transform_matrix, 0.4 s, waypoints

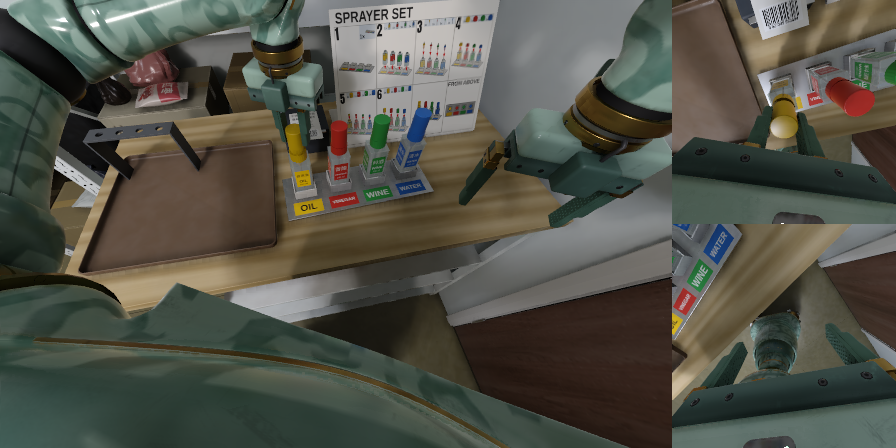R 398 -156 201, -1 0 -100, 0 -100 0, 110. L 474 207 169, -1 -1 -100, 2 -100 1, 32. Base. Head 18 60. Camera 154 21 458, 48 15 -87, 31 -95 0
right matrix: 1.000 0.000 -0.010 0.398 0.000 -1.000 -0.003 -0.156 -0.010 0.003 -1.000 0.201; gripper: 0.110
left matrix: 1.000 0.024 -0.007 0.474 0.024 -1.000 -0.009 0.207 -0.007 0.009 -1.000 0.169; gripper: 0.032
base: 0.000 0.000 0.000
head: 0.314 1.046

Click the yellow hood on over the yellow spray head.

right matrix: 1.000 0.000 -0.001 0.398 0.000 -1.000 0.000 -0.157 -0.001 0.000 -1.000 0.201
left matrix: 1.000 0.009 -0.003 0.474 0.009 -1.000 -0.004 0.207 -0.003 0.004 -1.000 0.153; gripper: 0.000
base: 0.000 0.000 -0.001
